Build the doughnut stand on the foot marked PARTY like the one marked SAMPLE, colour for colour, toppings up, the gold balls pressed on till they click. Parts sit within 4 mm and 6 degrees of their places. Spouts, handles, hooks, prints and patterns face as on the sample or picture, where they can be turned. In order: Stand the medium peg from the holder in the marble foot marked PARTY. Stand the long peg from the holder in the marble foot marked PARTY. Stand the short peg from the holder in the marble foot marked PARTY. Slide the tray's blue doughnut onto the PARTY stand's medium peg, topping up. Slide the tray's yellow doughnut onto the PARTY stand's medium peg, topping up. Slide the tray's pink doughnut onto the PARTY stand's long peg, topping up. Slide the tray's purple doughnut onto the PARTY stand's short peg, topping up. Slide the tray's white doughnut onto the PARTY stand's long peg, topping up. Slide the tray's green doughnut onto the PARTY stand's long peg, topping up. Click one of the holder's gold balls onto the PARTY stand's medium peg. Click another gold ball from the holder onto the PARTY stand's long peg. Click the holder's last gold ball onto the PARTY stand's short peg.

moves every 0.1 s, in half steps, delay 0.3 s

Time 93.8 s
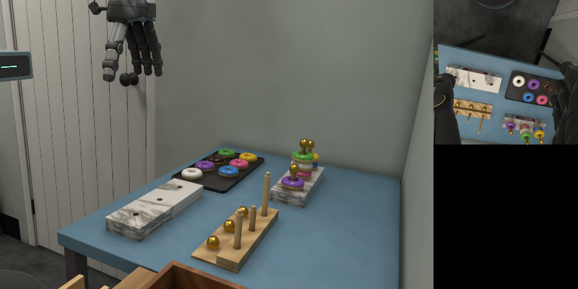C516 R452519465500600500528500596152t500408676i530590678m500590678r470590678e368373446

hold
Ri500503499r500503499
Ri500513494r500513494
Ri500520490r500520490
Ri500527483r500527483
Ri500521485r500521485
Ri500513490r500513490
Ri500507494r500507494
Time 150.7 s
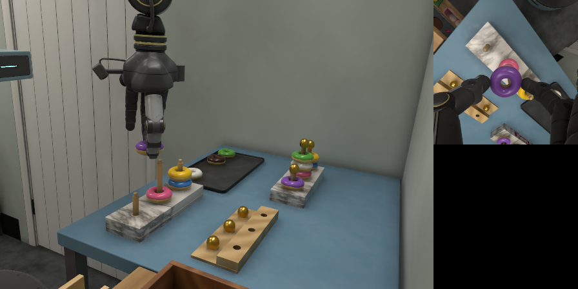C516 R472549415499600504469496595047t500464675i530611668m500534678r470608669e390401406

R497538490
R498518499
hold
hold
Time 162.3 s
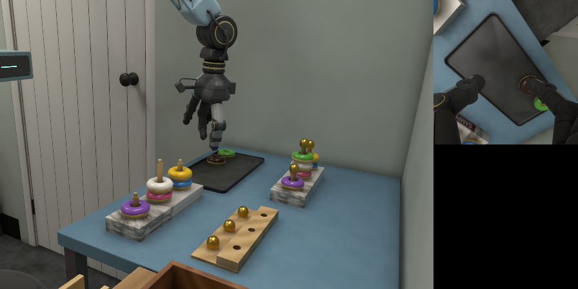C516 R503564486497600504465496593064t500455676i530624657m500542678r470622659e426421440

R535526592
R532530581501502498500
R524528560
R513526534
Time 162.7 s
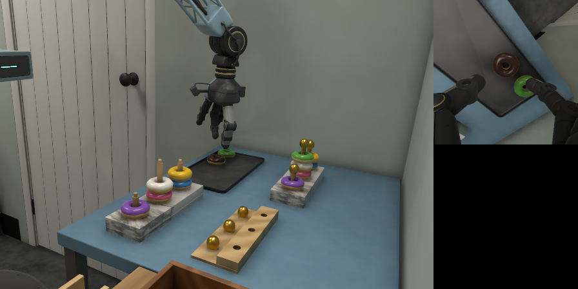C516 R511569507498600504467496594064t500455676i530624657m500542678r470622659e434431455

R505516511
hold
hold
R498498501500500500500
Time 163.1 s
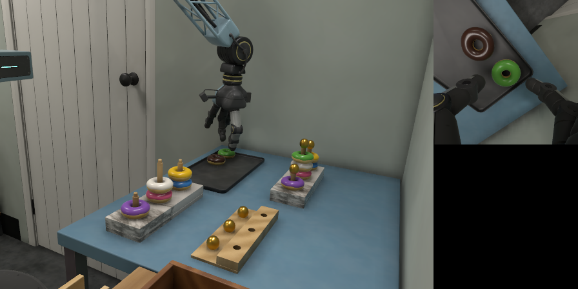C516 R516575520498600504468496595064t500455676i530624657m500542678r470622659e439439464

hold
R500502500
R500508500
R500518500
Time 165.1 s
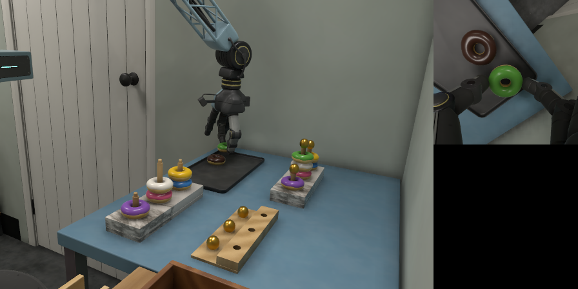C516 R515576517499600504469496595049t500462676i530613666m500535678r470611667e439440464

R462472405501506502500
R462474405501506502500
R463476406500506500500
R462476405500506500500
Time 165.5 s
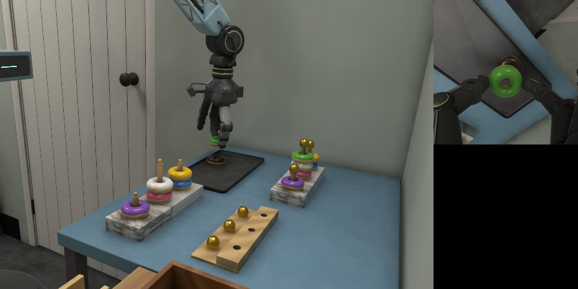C516 R508567499499600504472496596048t500463675i530610668m500535678r470608669e431427451

R462474405501506502500
R462474405499506502500
R462474405499506502500
R463474406501506502500
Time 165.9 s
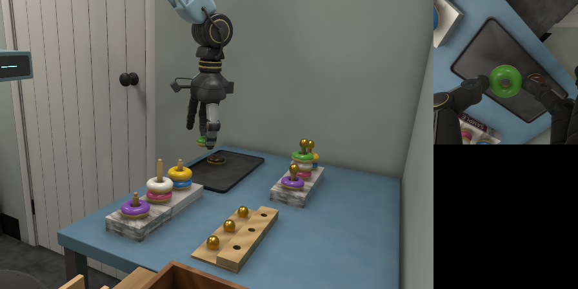C516 R499562478500600505477495597048t500463675i530608669m500534677r470608670e423417438

R462474405500506500500
R462476405500506500500
R463474406501506502500
R463476406499506502500
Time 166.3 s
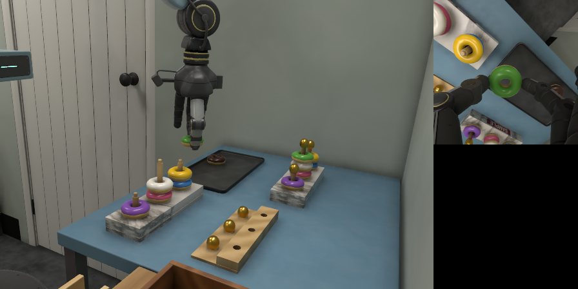C516 R491556457499600505481495598048t500463675i530608669m500534677r470608670e412410427

R465478408498506501500
R465484414500506500500
R470492425
R480504449501504502500
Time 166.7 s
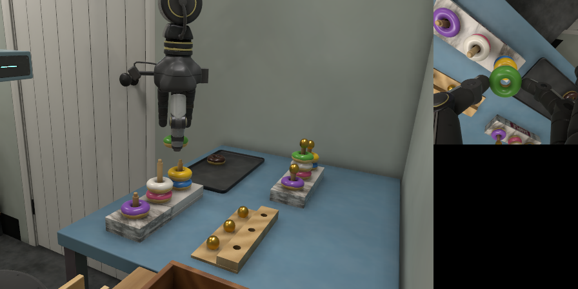C516 R483551437500600504485496599047t500463675i530608669m500534677r470608670e402404417

R491512475
R498508492498500501500
R499502498
hold
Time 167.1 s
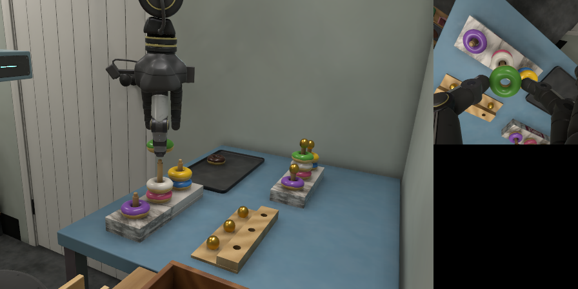C516 R478550423500600505489495599047t500463675i530608669m500534677r470608670e394402410

hold
R501512502
R501522502
R501532502t500503500
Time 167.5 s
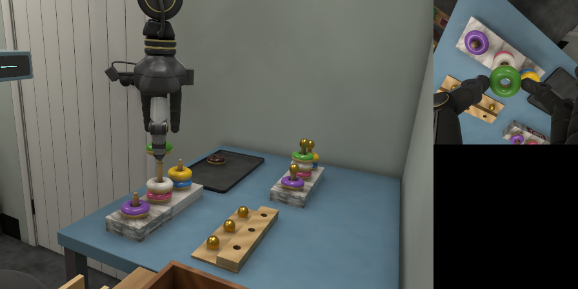C516 R478551422500600504488496599047t500463675i530608669m500534677r470608670e394402410

R500536500
R499542498
R499544498t500502500m500497500
R500536500t500501500m500499500
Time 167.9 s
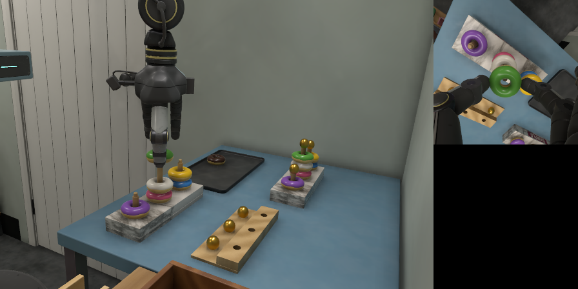C516 R478556423499600504488496599047t500464675i530608669m500534677r470608670e397404410

R499524502t500499500m500501500
R500512500
Rt500498500m500501500
R500500500m500501500
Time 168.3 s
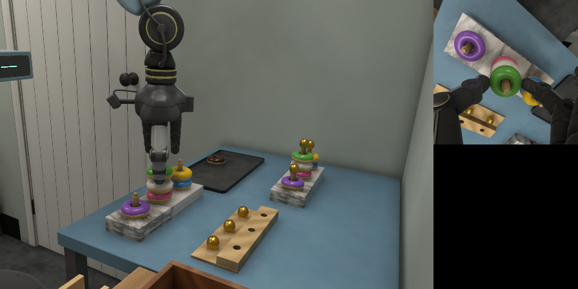C516 R478565423499600504488496599047t500464676i530608669m500534678r470608670e401409409

Rt500496500m500503500
Rt500494500i500505496m500506500r500506496
Rt500494500i500511492m500506500r500511492
Ri500512491r500513491
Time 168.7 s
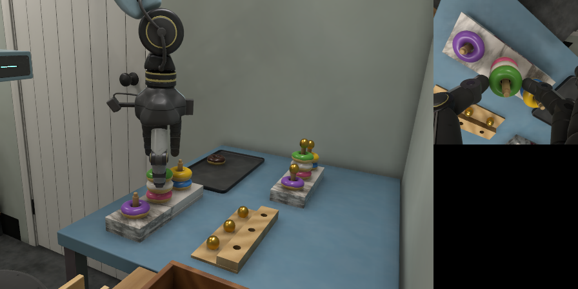C516 R478566423500600504488496599051t500462676i530608669m500536678r470608670e402410409

R500498500i500510492r500510492
R500490500i500506495r500506495
R500478500i500504497r500502498
R500460500r500503497
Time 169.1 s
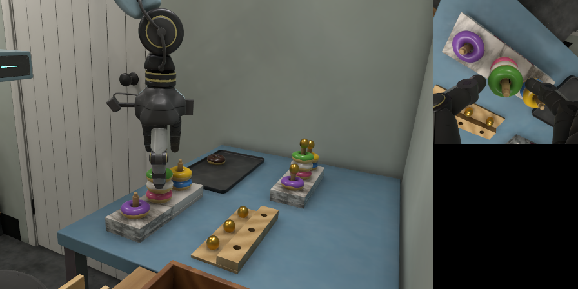C516 R478566423500600504488496599062t500456676i530619662m500541678r470620661e402410409

R502446499t500501500i500501499m500500501r500505496
R516458500500504500500t500504500m500496500
R539480498500508500500t500508500m500492500
R565508495499512502500t500510500m500490500
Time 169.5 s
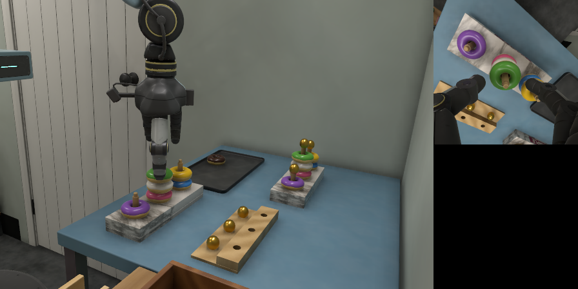C516 R478559423500600504488496599063t500456676i530624657m500542678r470620661e400407409

R583528492498516501500t500511500m500489500
R594538494498518499500t500503499i500498502m500496499r500501499e563566504
R594540494498518499500t500500501i500501500m500499500r500502498
R595540493498518499500t500502500m500498500
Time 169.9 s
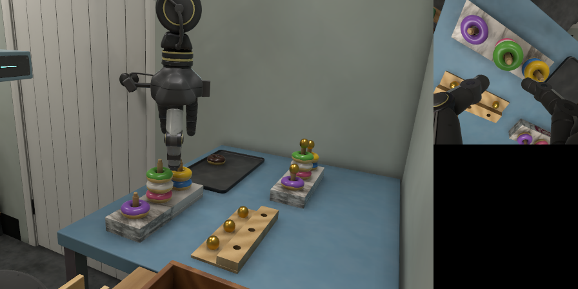C516 R488557422499600504495496600047t500464676i530624657m500534678r470623659e402408411

R595542493498520499500t500501500i500500499m500499500
R585544494498518499500t500504499i500497503m500495499r500499500
R575544494498514499500t500502500i500501499m500499500r500503497
R552538494498510499500t500501500m500499500r500503497
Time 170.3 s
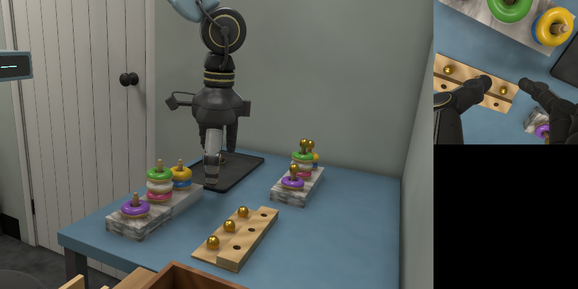C516 R509565421499600503510497599040t500467676i530625657m500530678r470622659e415423412

R526530497t500503500i500500499m500497500r500502498
R508516500499502496500t500501501i500503497m500500501r500505496
Rt500502500i500503497m500498500r500504496
Rt500500501m500502500
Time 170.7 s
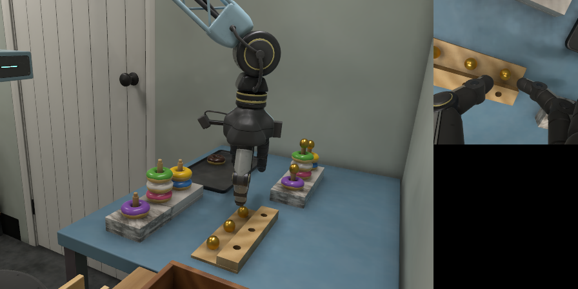C516 R522574419499600502519498598036t500469675i530622660m500528677r470620661e426439416

Ri500505496m500501500r500505496
Rr500503497
hold
Rt500500499r500505496
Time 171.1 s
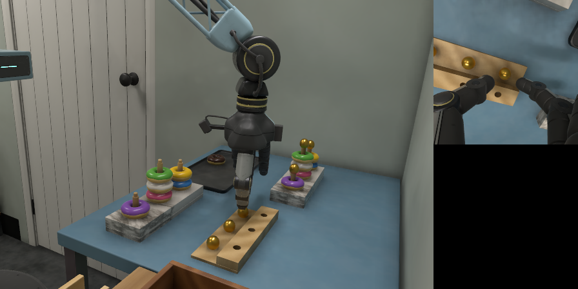C516 R523575419500600502520498598034t500470676i530620661m500527678r470619662e427440416

Rr500503497
R500500500
R500506500r500505496
R501514498r500503497
R501526498
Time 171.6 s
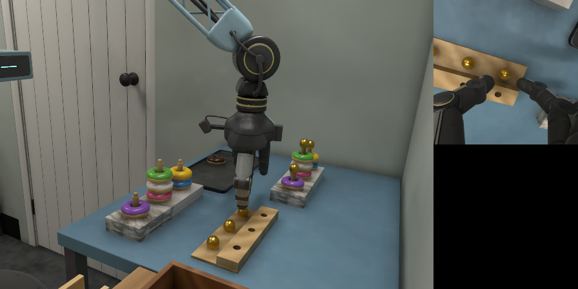C516 R523575419501600502520498598034t500470676i530625657m500527678r470620661e427440416

R500534500r500505495
R498532501t500504500m500496500r500507494
R500522500t500507500m500493500
R500510500t500510500m500490500
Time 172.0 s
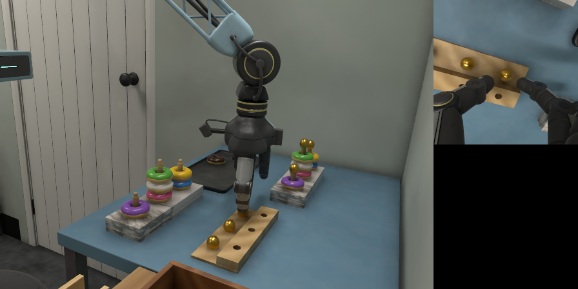C516 R523578419500600502520498598034t500470676i530625657m500527678r470618663e428442416

Rt500511500m500489500
Rt500503499i500499501m500495498r500501499
Rt500508497i500496503m500486494r500497502
Rt500515493i500493506m500475488r500493506
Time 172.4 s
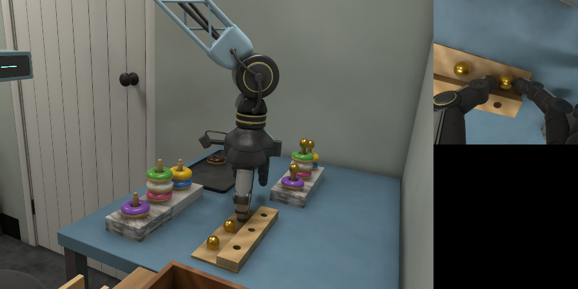C516 R523583419500600502520498598022t500476676i530625657m500521678r470623658e429446416

R500492500t500517493i500493506m500474488r500492507
R498478501t500518493i500492506m500473488r500493505
R487458506i500492506r500494504
R474442513i500492506r500495504
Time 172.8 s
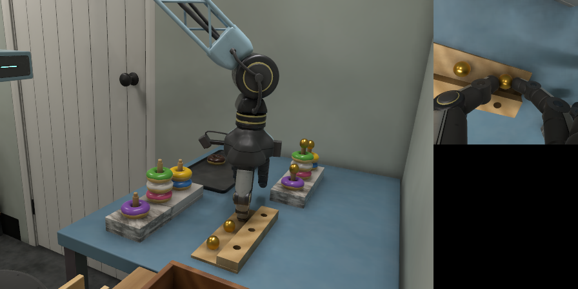C516 R523583419501600502520498598017t500478675i530621660m500518677r470618663e429446416

R457432524i500492505r500493504
R441434534
R430440541
R425446545i500495503r500495503
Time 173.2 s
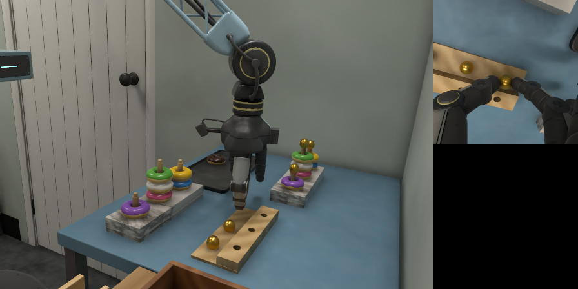C516 R520575421501600502520498598016t500479675i530612668m500518677r470610669e426438416

R425448545i500494503r500494503
R425450545
R428456542
R434466538i500496502r500497501
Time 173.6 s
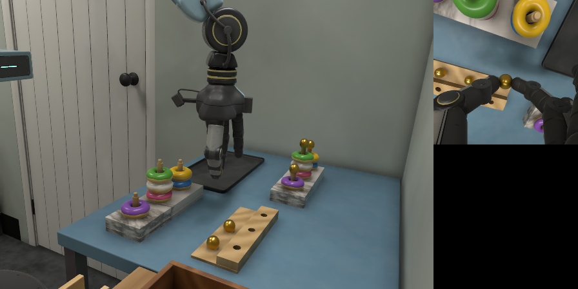C516 R506562429501600501520498598016t500479675i530604672m500518677r470603672e417419420

R451484527
R471500516i500496501r500497501
R489506507
R497504503
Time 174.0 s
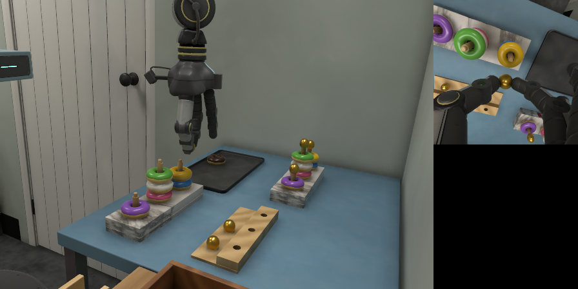C516 R491553438501600501519498598016t500479675i530599675m500518677r470597675e406405424

hold
hold
hold
R502510499
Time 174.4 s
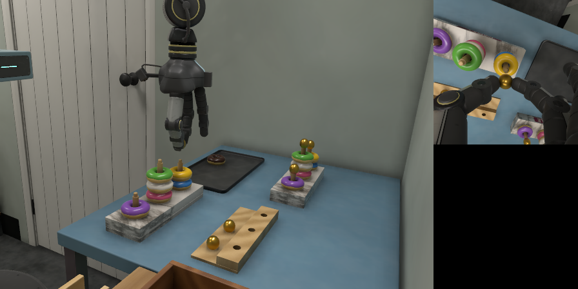C516 R487553440501600502519498598016t500479675i530594676m500518677r470595676e405403426

R502522499
R501528502
R501528502
R501522502500500500500
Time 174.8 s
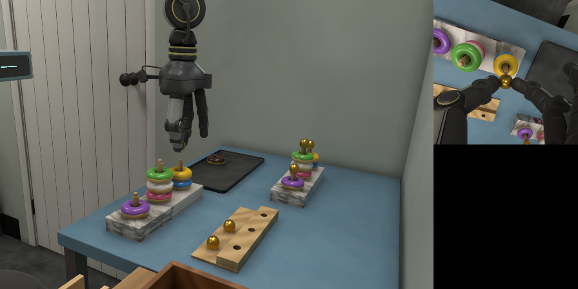C516 R487555440500600502519498598016t500479675i530595676m500518677r470595676e406403425

R500518500
R499512498
R500510500
R500506500
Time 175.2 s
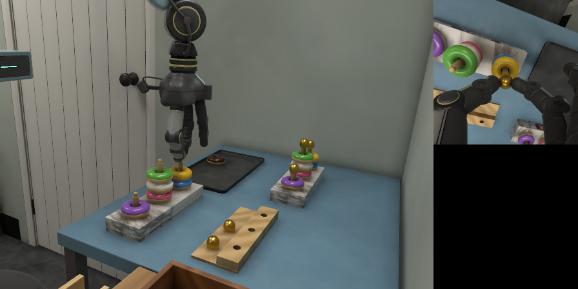C516 R487560441500600502520498598016t500479675i530595676m500518677r470595676e409407425

hold
hold
hold
hold
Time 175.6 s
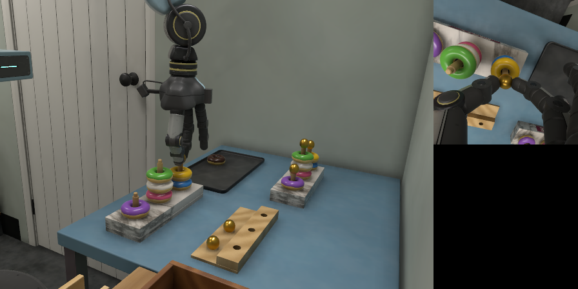C516 R487562441500600502519498598016t500479675i530595676m500518677r470595676e410408425

R500506500t500526487i500502500m500460478r500502499
R500510500t500533483i500501500m500452470r500501500
R500514500m500452469
R498520501t500532483m500451469r500499500
R498522499i500499500
R498524499
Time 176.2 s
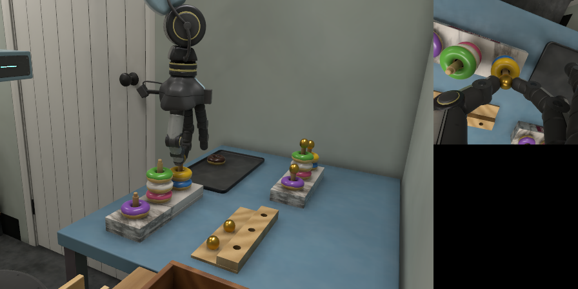C516 R487562441501600502519498598015t500480674i530596676m500518677r470596676e410408425

hold
hold
R498512501t500517493m500472488
R498502501t500499500m500499500
R499500498m500500501
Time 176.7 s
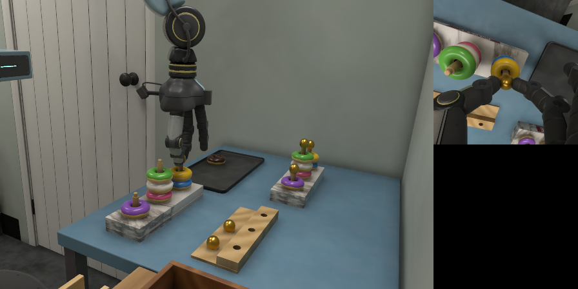C516 R487563441501600502519498598015t500481674i530595676m500518677r470595676e410408425

Rm500500499
R500502500t500500499m500500499
Rt500499500i500502499m500500499r500502499
Rt500495500i500504498m500504500r500504498
